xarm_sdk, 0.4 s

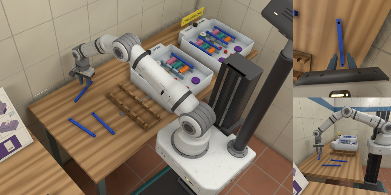R 166 -677 44, 0 0 -100, 44 -90 0, 30. Base. Camera 712 370 1255, -47 -47 -75, -76 65 7
arm.set_servo_cartesian([165.8, -677.3, 44.0, -179.9, 0.0, 26.3])
arm.set_gripper_position(230)
base.move(0.0, 0.0, 0.0)

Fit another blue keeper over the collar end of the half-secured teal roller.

arm.set_servo_cartesian([164.6, -675.9, 33.4, -179.9, -0.1, 25.8])
base.move(0.2, 0.0, 0.0)
